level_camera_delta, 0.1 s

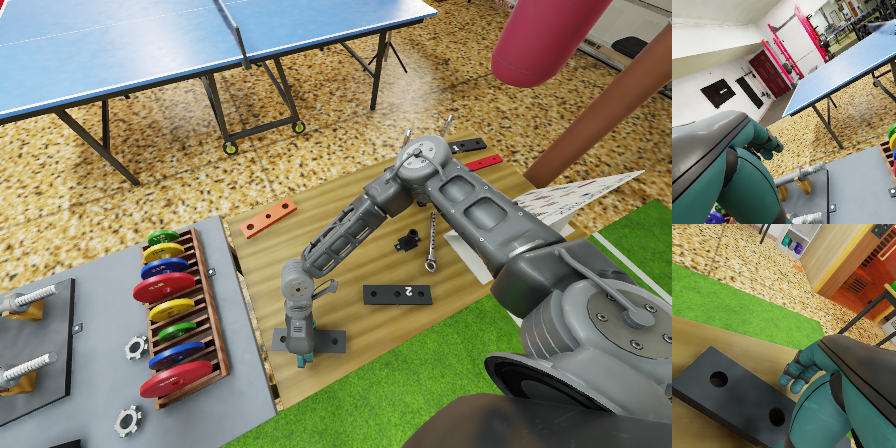R -74 733 64, 0 100 0, -3 0 -100, 69, tips 15 5 125, 24 89 126, 6 89 125, -10 40 66. L -481 393 -69, -27 92 28, 65 39 -65, 96, tips 15 12 123, 21 -106 124, 4 -106 125, -13 -107 122. Base. Head -45 60. Camera 759, 0 87 50, 100 0 0

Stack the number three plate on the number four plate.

R500510500500500500501t500499500i500499500m500500500r500500500 L500500500 B500500500 E500500
